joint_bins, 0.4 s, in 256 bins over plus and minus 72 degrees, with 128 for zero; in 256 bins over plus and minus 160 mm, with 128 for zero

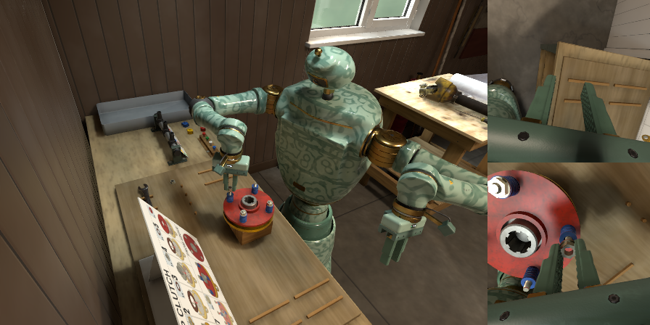R joints 102 25 -79 99 138 -127 -95, 485 -81 187, 0 0 -100, 57 -82 0, 16. L joints 97 89 -65 132 127 -122 -27, 400 413 220, 30 15 -94, 91 -35 24, 32. Torso joints 265. Base. Camera 988 414 832, -60 -52 -61, -69 72 5

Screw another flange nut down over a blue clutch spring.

123 129 129 129 123 130 126 16 128 128 128 128 128 128 128 74 128 128 128 128
